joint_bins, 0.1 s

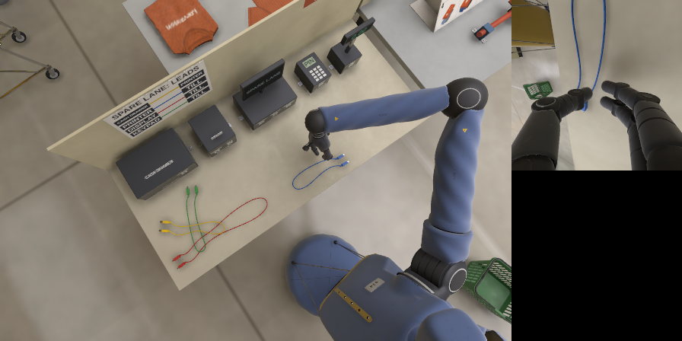R joints 124 41 -134 108 -79 36 155, 630 -341 72, -39 -3 -92, 91 -19 -38, 13, tips 0 -19 176, 15 17 178, -15 17 178. Torso joints 568. Base. Camera 633 99 1339, 12 -12 -99, -69 -72 1

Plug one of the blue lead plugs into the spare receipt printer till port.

127 131 127 129 128 127 131 23 128 128 128 128 128 128 128 128 128 128 128 128 128
